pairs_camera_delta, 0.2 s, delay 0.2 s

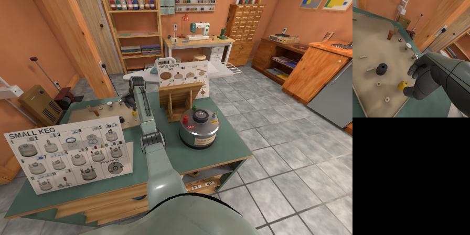R -315 -72 866, 0 70 71, -74 -48 47, 39, tips 20 27 149, 31 85 150, 8 85 150, -13 48 79. Base. Head 21 45. Camera 638, 0 -71 -71

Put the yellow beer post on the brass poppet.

position x=+0 y=+11 z=+11 grip=-1 thumb thumb_x=+0 thumb_y=+0 thumb_z=+0 index index_x=+0 index_y=-1 index_z=+1 middle middle_x=+0 middle_y=+0 middle_z=+0 ring ring_x=+0 ring_y=+0 ring_z=+0 | base forward=+0 left=+0 turn_left=+0.0
